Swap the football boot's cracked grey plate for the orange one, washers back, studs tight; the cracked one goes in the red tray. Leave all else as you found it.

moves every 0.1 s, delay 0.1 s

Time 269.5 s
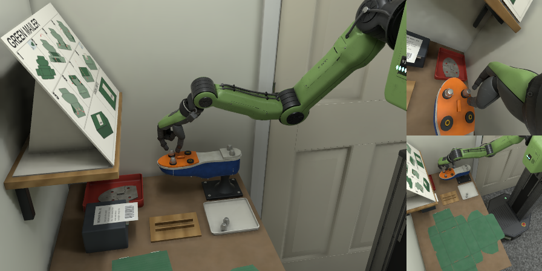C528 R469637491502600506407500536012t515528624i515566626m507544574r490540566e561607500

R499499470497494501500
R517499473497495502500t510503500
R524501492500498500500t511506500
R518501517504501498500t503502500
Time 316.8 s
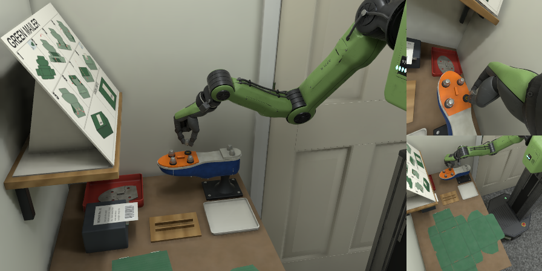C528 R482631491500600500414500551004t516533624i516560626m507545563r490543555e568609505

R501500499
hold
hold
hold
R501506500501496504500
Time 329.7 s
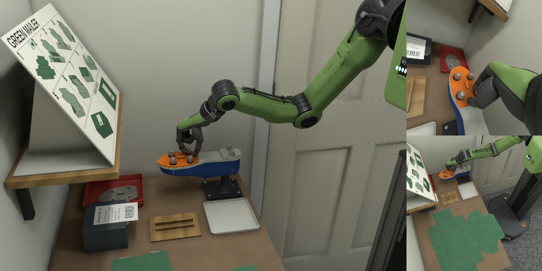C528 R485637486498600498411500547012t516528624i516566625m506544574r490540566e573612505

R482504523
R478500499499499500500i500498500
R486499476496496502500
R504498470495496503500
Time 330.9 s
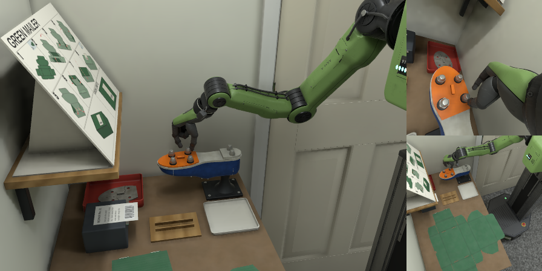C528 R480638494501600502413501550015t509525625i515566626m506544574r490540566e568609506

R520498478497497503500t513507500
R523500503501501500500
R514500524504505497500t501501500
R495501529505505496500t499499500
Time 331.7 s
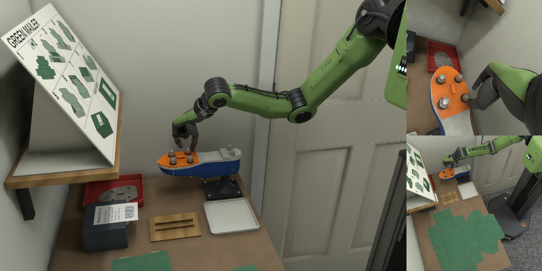C528 R480638494501600502413500550017t509522625i515566626m506544574r490540566e568609506

R520498480497497502500t509510499
R523501504501501499500t502503500
R514500524504505497500
R495501529505505496500t499499500
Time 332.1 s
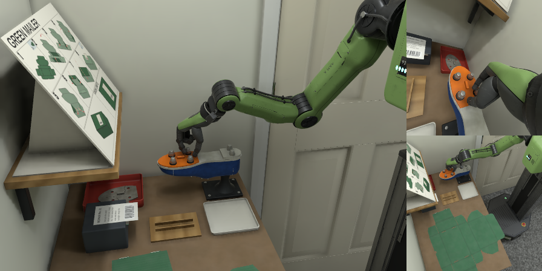C528 R485638487498600498411500546011t516529624i516566626m506544574r490540566e573612505

R482503526504504497500i497498499
R478501502499499501500
R486499477496496503500
R505498469495496503500
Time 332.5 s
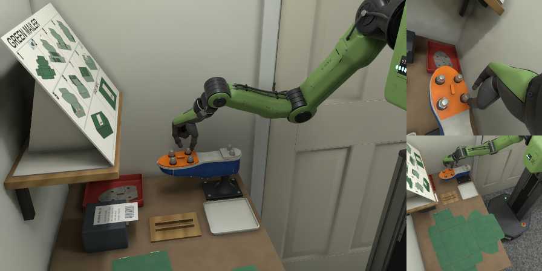C528 R480638495501600501413500550015t510525624i515566625m506544574r490540566e568609506

R520497476496497503500t514505501
R522500502501501499500
R514500524505504497500t501501500
R495502530505505496500
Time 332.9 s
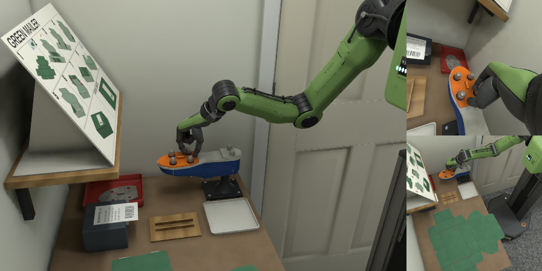C528 R485637486498600498411499546012t516528625i516566625m506544574r490540566e573612505

R482504524
R478500499499500501500
R486499476495496503500
R505498470495496504500
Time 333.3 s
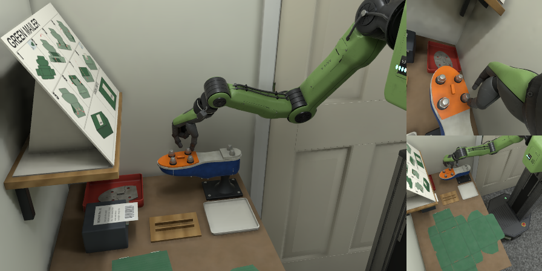C528 R480638494501600501413501550016t510524625i515566625m506544574r490540566e568609506

R520498478497497503500t514506500
R523500503501501499500t505503500
R514500524505505497500t500501500
R495502529505505496500t499500500
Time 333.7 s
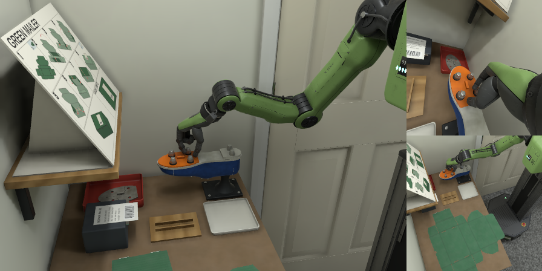C528 R485638487498600498411499546012t516528624i516567626m506544574r490540566e573612505

R481504523
R477500499499499501500
R485499477496496503500
R497498475496497503500
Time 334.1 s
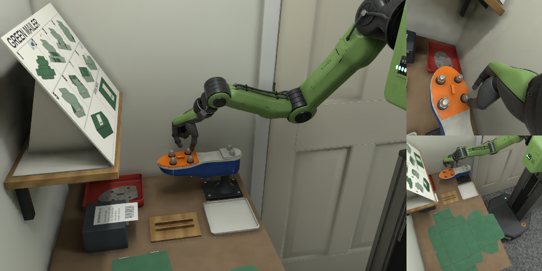C528 R480638494501600502413500549016t510524624i515566625m506544574r490540566e568609506

R505498485t514507500
R509501501
R509500511502502499500t501501500
R506499510
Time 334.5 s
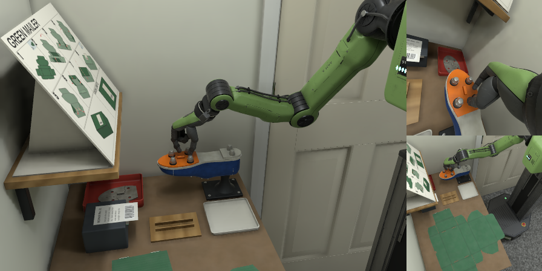C528 R481638488499600498412500547011t516529624i515566625m506544574r490540566e570611504

Rt499499500
hold
R500500499
hold
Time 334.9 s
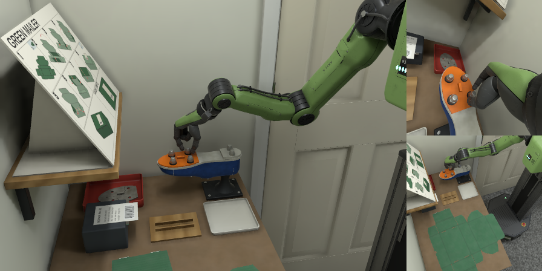C528 R482638490500600500412500548012t516528624i515566625m506544574r490540566e571610505

hold
hold
hold
hold
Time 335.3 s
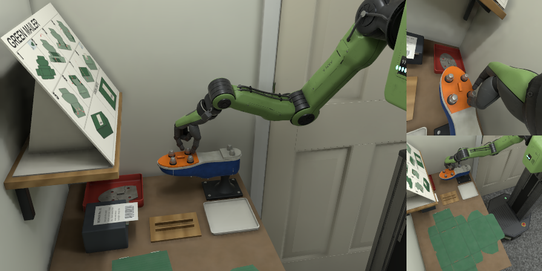C528 R482638491500600500412500548012t516528624i515566625m506544574r490540566e571610505

hold
R501500500
hold
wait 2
R500496500500501500500t499491500i500509500
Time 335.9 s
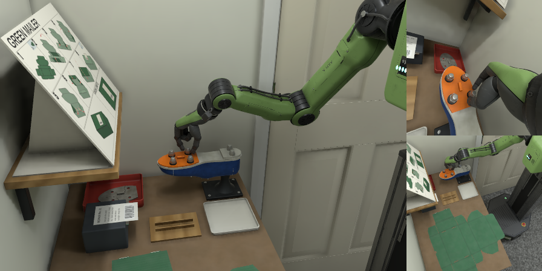C528 R483638490500600500412500548012t516528624i515566625m506544574r490540566e571610506

R500492500t499483500i500517500
R500486500500502500500
R501482500500503500500t500491500
R501480498
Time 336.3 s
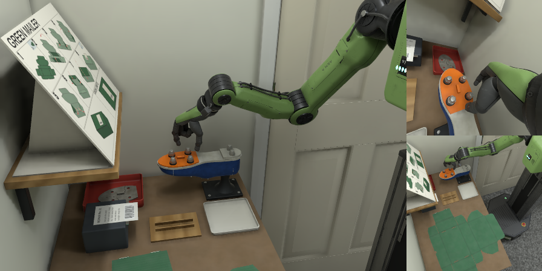C528 R483634490500600500414500551035t515513624i515582625m506544574r490540566e570610506

R504481496500501500500
R512476493
R520470489500500499500
R523471488500499499500
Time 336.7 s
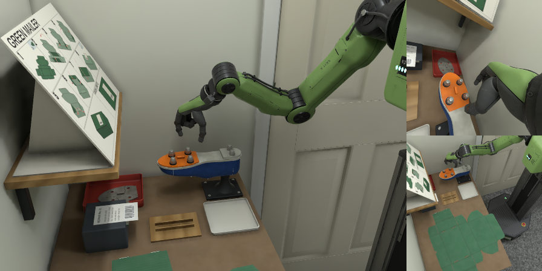C528 R486624488499600500415500552038t515511624i515583625m506544574r490540566e568609506

R522478489
R516485492500499499500
R510491495500499499500
R505496497
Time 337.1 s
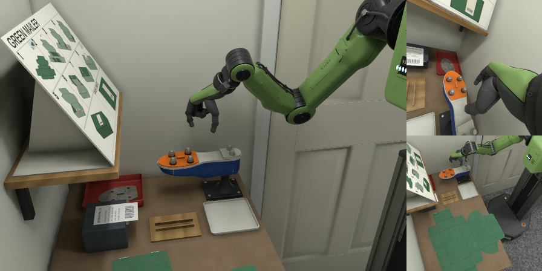C528 R494615484500600500414500551038t515511624i515583625m506544574r490540566e567609505

hold
hold
hold
hold
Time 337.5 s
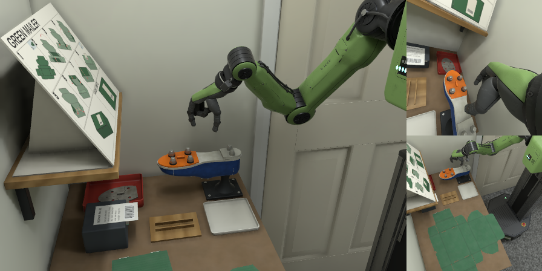C528 R495615484500600500414500550038t515511624i515583625m506544574r490540566e567609505

hold
hold
hold
hold
